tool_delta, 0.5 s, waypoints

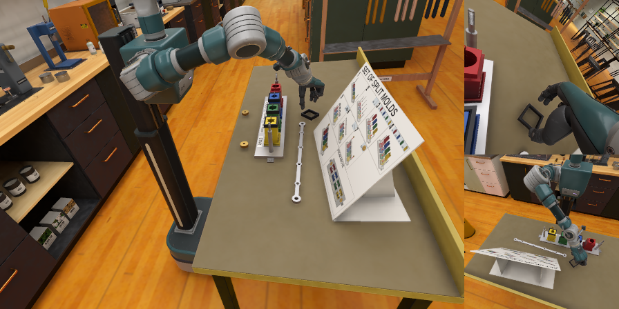R 235 566 989, 0 100 0, 72 0 69, 57, tips 15 10 124, 24 83 126, 6 83 125, -10 40 66, -22 39 60. Base. Camera 1481, -9 62 78, 99 14 0

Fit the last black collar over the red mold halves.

R491506531500500518501t500500500i500500500m500500500r500500500l500500500 B500500500
